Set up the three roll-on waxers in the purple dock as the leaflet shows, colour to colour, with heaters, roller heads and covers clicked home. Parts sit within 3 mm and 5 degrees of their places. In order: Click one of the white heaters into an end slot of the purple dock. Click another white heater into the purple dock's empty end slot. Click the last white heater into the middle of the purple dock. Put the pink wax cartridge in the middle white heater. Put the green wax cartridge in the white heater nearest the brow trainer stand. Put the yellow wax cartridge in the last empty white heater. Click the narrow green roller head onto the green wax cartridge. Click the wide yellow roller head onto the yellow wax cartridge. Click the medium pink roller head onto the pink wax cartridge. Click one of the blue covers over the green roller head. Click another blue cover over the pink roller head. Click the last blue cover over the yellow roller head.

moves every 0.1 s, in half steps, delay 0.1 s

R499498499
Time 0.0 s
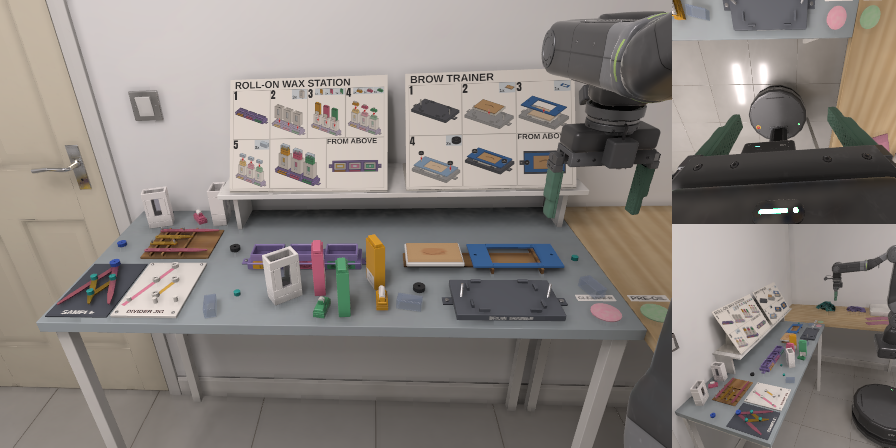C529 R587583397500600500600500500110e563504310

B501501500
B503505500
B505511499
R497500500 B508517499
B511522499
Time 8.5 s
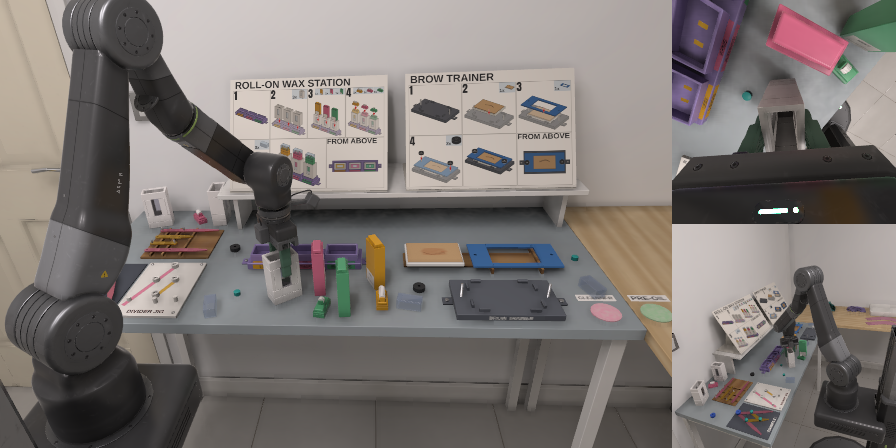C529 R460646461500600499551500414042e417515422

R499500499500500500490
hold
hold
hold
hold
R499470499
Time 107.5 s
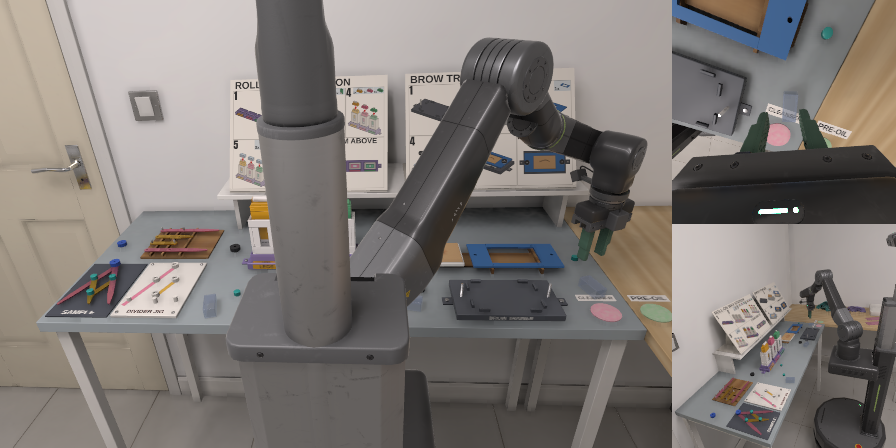C529 R630643455499600502595500532038e558537419

R506520491
R500506497499504499500
hold
hold
R496520496
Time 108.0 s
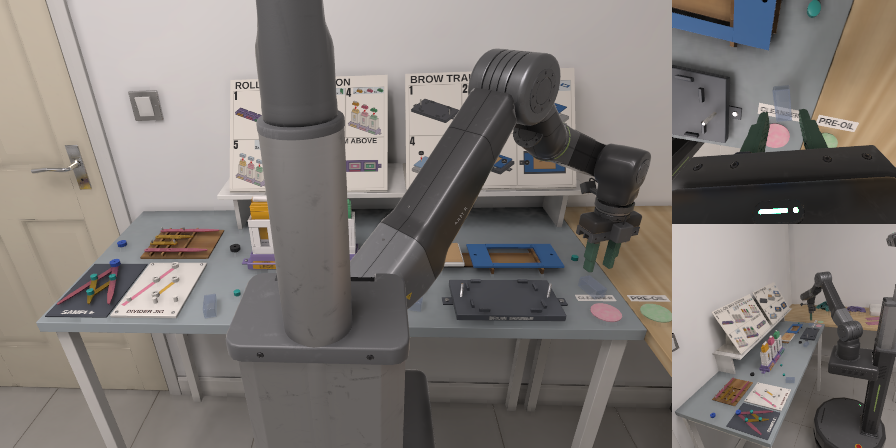C529 R632648454500600499597500522038e561541420

R494544494503500500500
R496556496
R499550499
R497538500
R499522499
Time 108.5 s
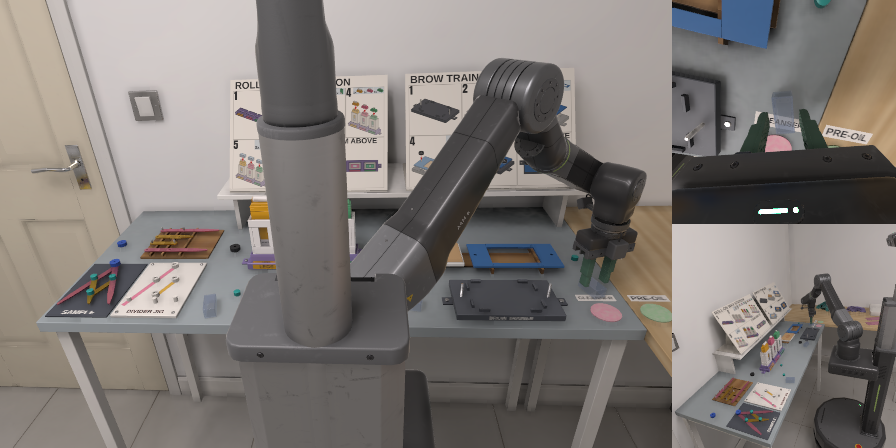C529 R632660453500600500597500522038e564546423

R497508497
hold
hold
hold
R499498499500502500462
hold
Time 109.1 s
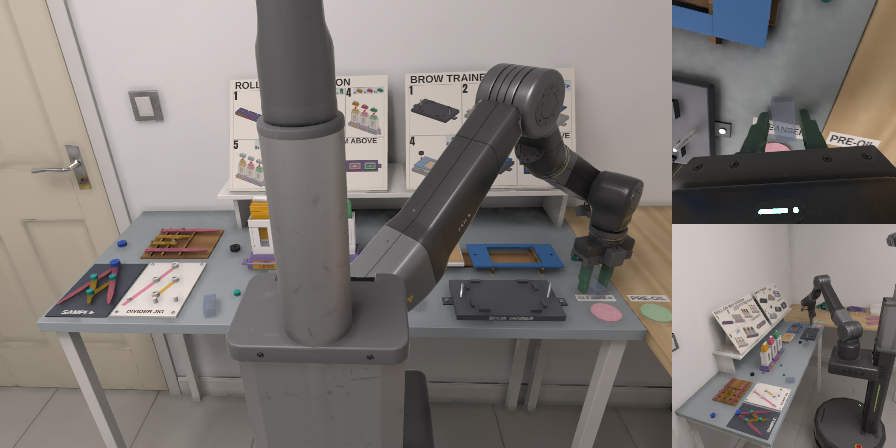C529 R632662453500600500597500522038e565546423

hold
hold
hold
hold
hold
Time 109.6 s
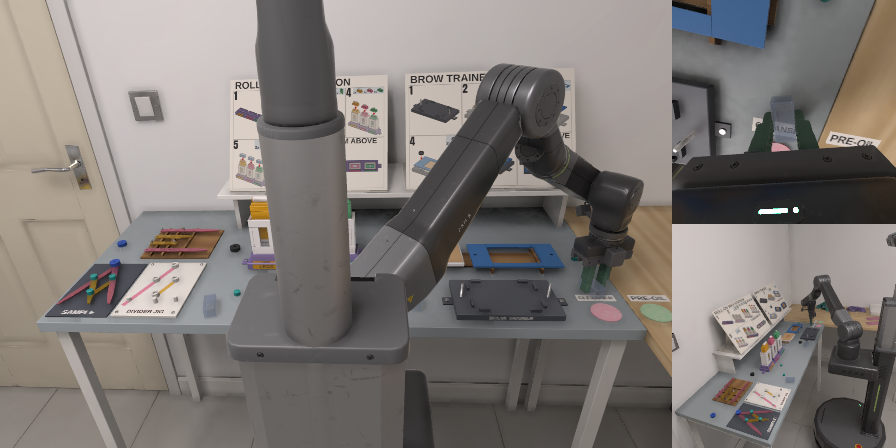C529 R632662453500600500598500521025e565546423

hold
R499468499
R496440499500498500500
R484428502500494500500
R468434507500488500500
R438442517500480500500
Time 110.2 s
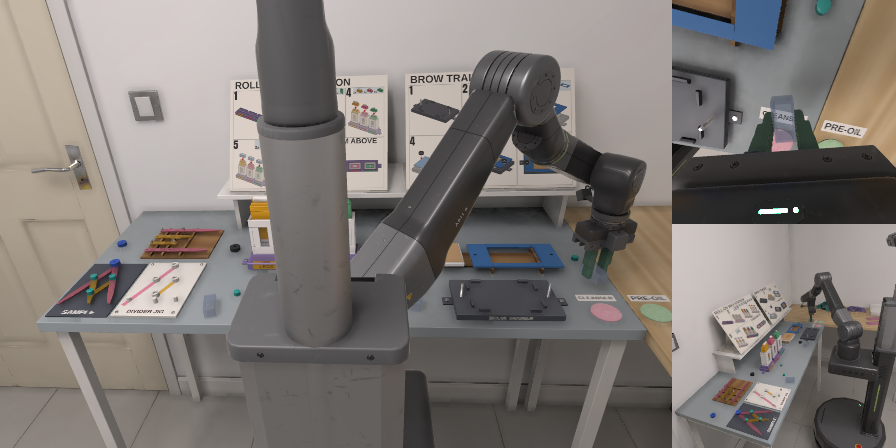C529 R630651454500600500597500524025e561541421

R411452525500476500500
R398460529500474500500
R396464529500474500500
R396466529499474501500
R394466528499474501500
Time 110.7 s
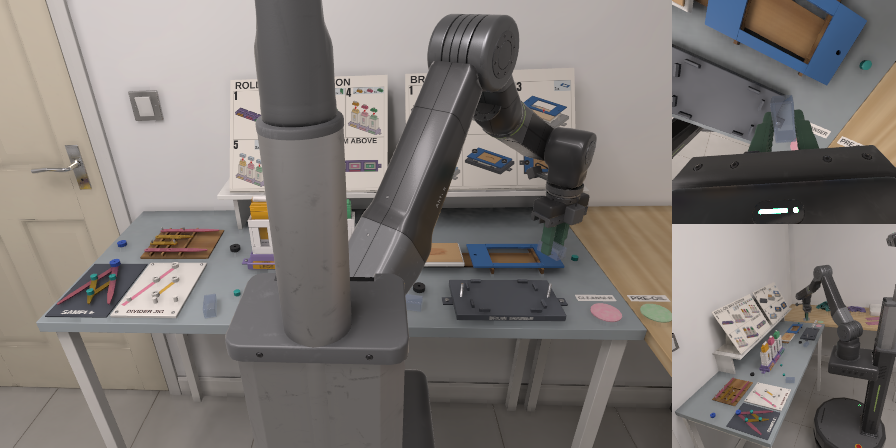C529 R606640461501600500589499546025e545528419

R396466526500472500500
R397464528501472501500
R396464529501474501500
R396466529499474501500
R394466528499474501500
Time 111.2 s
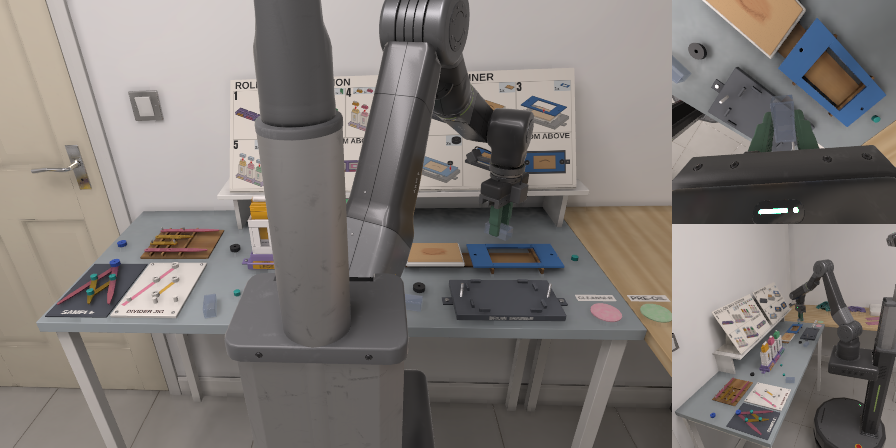C529 R579631469500600500575500566025e527518417

R396466529500474500500
R396466529501474501500
R396466529501474501500
R397466528500474500500
R397466528500472500500
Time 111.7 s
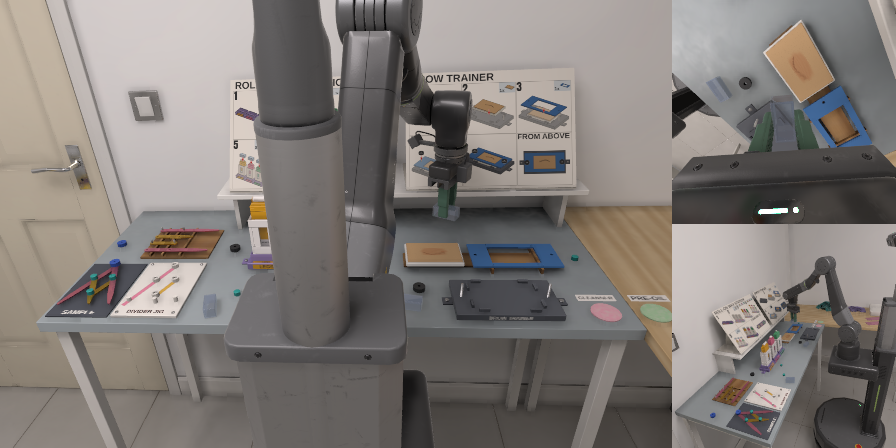C529 R551622477501600500557500582025e511512413

R396466529500472503500
R396466529500474503500
R396466529501474501500
R397466528500474500500
R397468528500474500500
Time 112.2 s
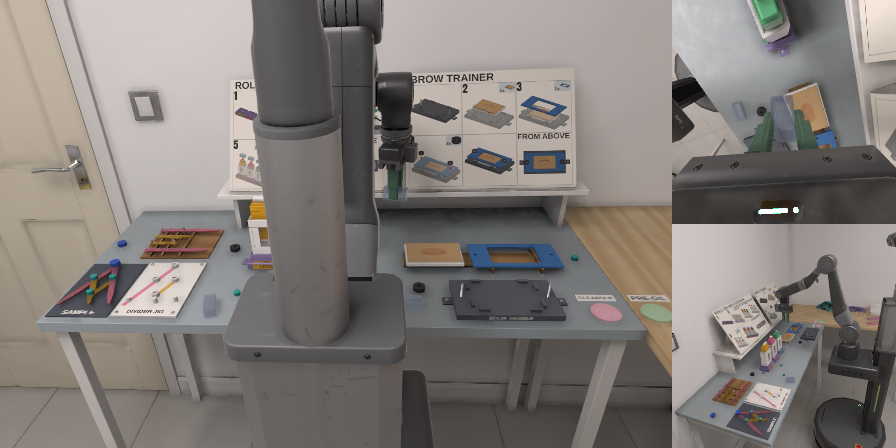C529 R523613486500600500534500594025e500509409

R398468529500474503500
R400474528500474503500
R407486526500476500500
R429506518500482500500
R458518512501486501500
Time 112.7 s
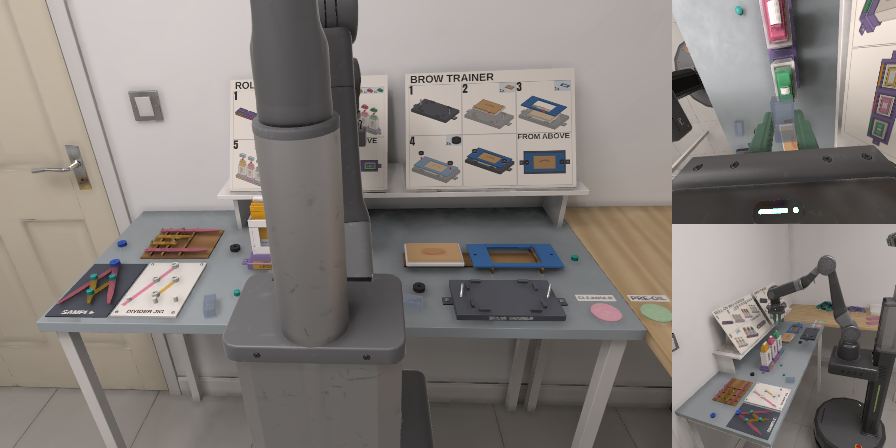C529 R497607493501600499512500599025e491509409

R483514503
R496506499
hold
hold
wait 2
R503498497
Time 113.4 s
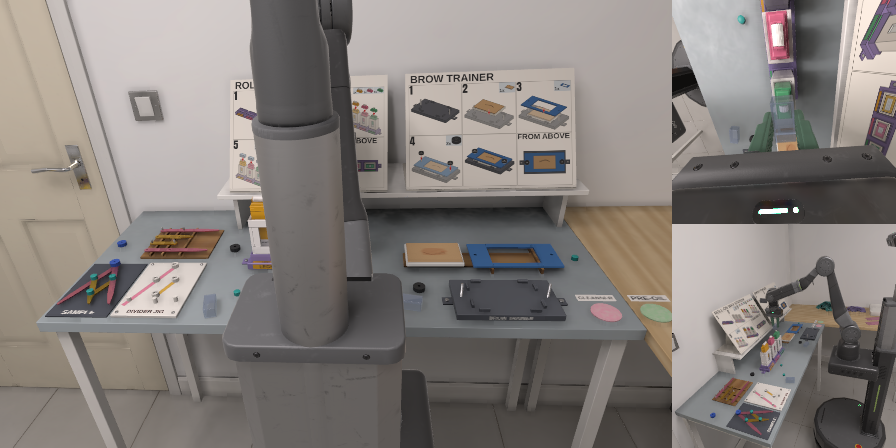C529 R493610494500600500507500600025e489510411

R504498499
hold
hold
hold
R499516496
R499534496500502500500
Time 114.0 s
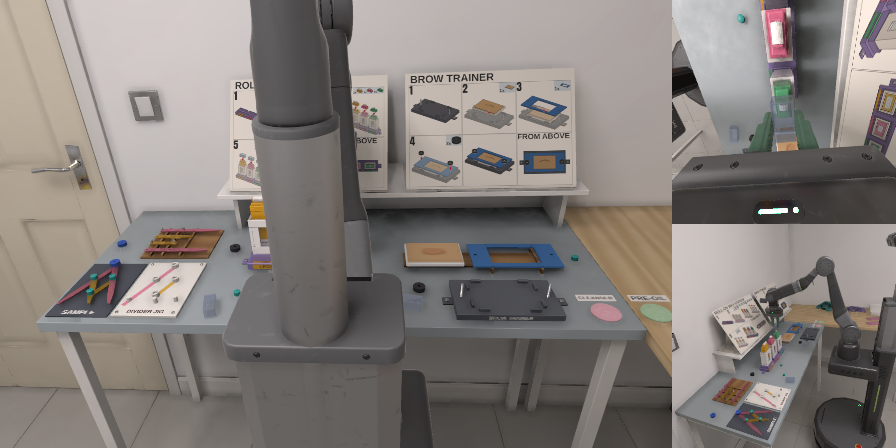C529 R494610494500600500507500600025e489510411

R500538497
R501530499
R500522497
R500516497
R500516497
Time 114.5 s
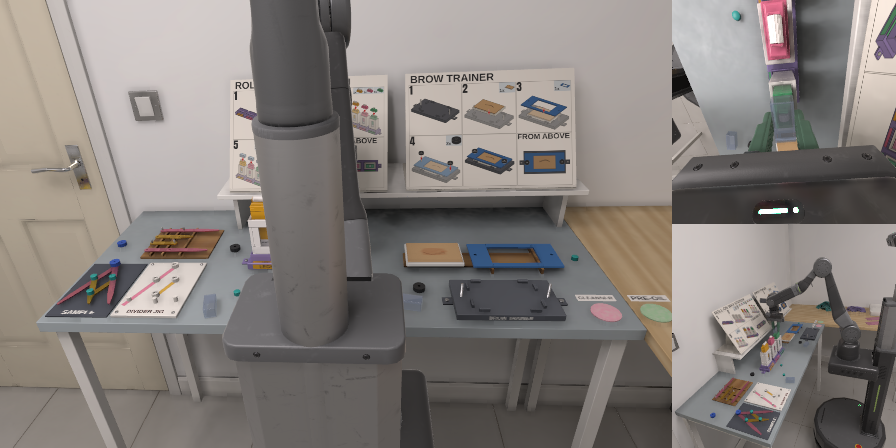C529 R494619494500600500508500600025e488512415

R500518497
R500522497
R500526497
R500526497
R500524497
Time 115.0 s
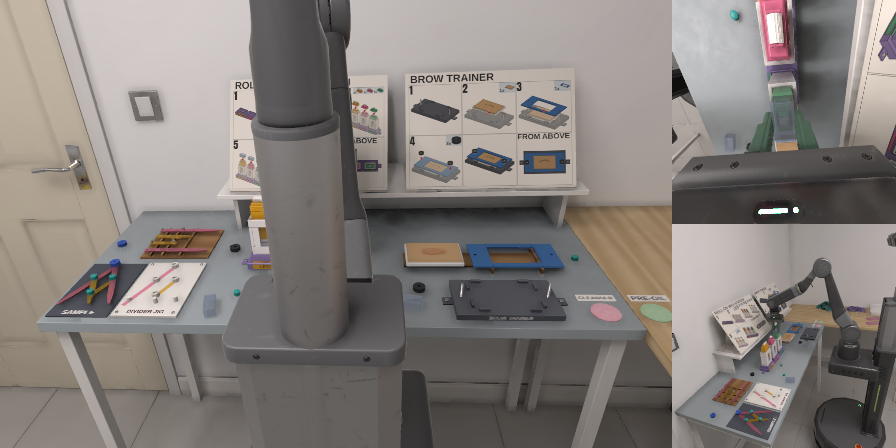C529 R494620494500600501508499600025e488512416

R500514497
R500502497
R500500497
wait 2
R500500497500500500513
hold
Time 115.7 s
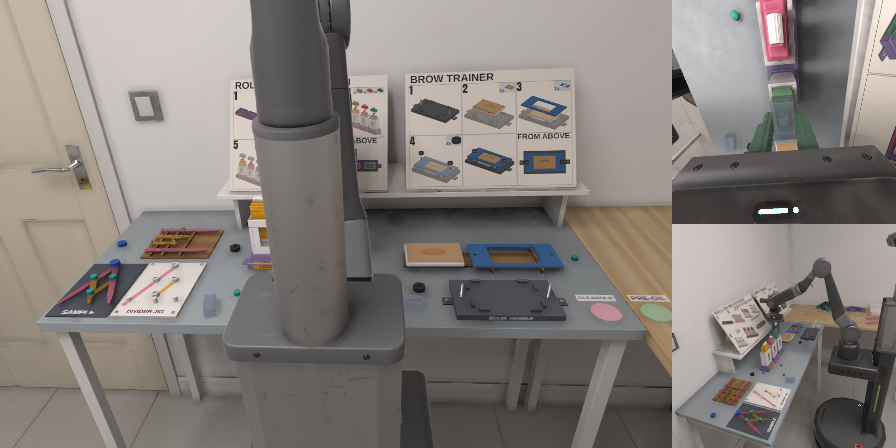C529 R493620494500600500508500600025e488512415

hold
hold
hold
hold
R501484499
R501460499
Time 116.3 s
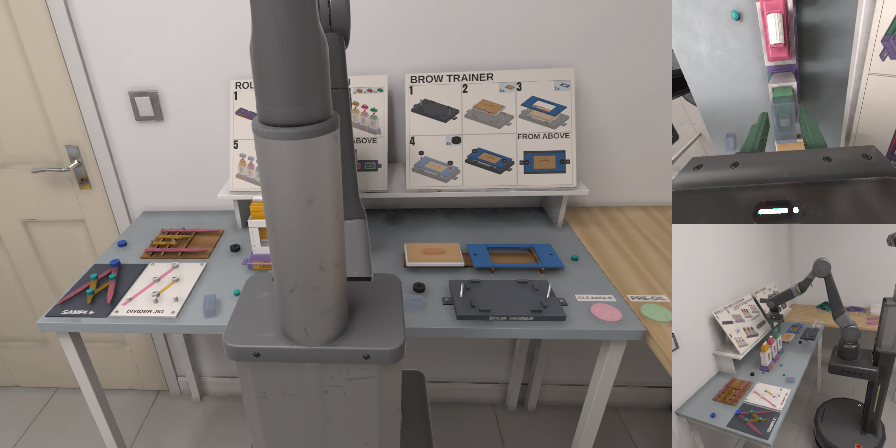C529 R493619494500600500508500600038e488512415

R506446491
R514448480500502500500
R529466462500506500500
R546490439500506500500
R557512422500506500500
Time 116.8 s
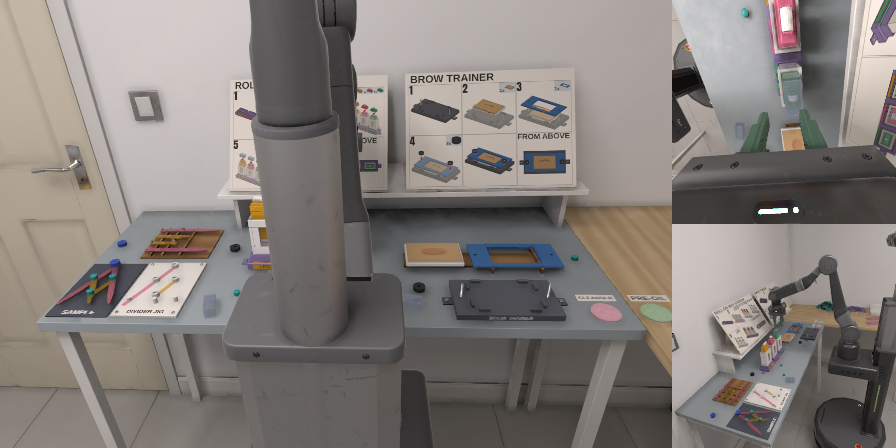C529 R499609487500600500511500599038e491508405

R560526419500508500500
R560536419499508499500
R560542422499508499500
R559544423500508500500
R557550425500508500500
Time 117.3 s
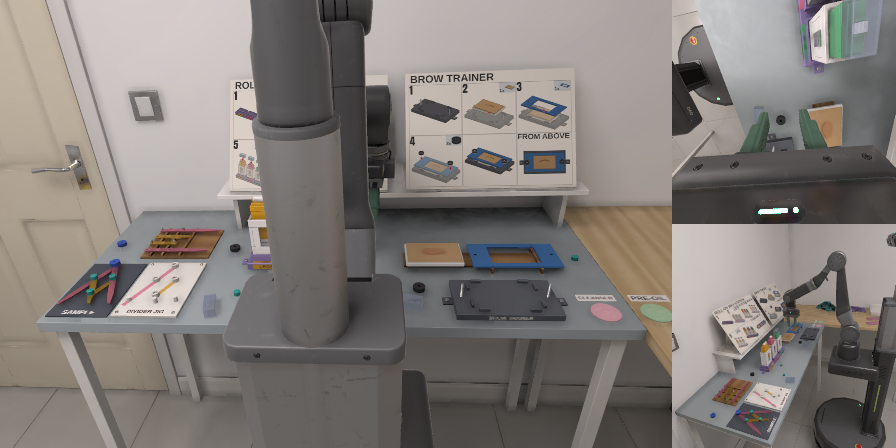C529 R515619466500600500518500598038e496505394

R555556427499508499500
R549564433499508499500
R543574442499508499500
R536584452500508500500
R525582466500506500500
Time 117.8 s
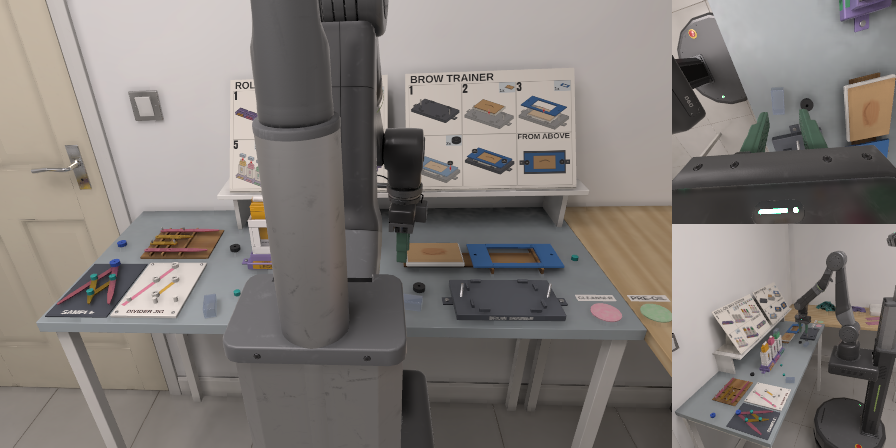C529 R527635450500600500525500597038e500505396

R514570480499506499500
R504546490
R500520497501502499500
hold
hold
